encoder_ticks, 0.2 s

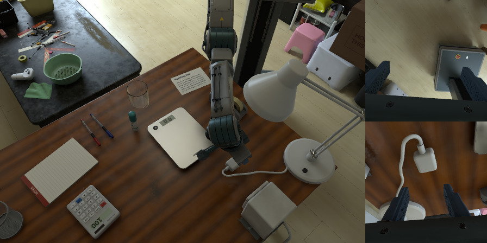R joints 66 -4 31 20 -109 62, 767 -126 861, -23 33 -92, -81 -58 0, 52. L joints -14 145 121 135 -52 22, 451 379 1079, 0 0 -100, 0 -100 0, 110. Torso joints 678. Camera 1207 -254 1641, -57 -6 -82, -12 99 0
2797,2008,2406,2273,809,2758,52,1890,3700,3425,3586,1458,2298,110,678

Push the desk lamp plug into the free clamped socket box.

2805,2012,2353,2268,848,2733,49,1889,3701,3425,3588,1458,2297,110,678
